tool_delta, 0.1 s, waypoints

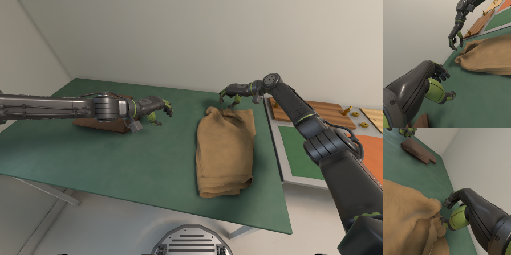R 170 461 570, -25 95 16, -80 -30 51, 29, tips 15 25 124, 23 69 125, 6 69 125, -10 40 66, -21 39 60. L -110 413 417, 24 94 25, -66 35 -66, 39, tips 15 -20 125, 21 -75 125, 4 -74 126, -13 -74 121, -28 -77 109. Base. Head 0 48. Camera 1309, 0 75 67, 100 0 0

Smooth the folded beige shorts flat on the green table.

R494499525500500500501t500500500i500501500m500500500r500500500l501500500 L500500500501500501501t500501499r500501501l501501500 B500500500 E502499
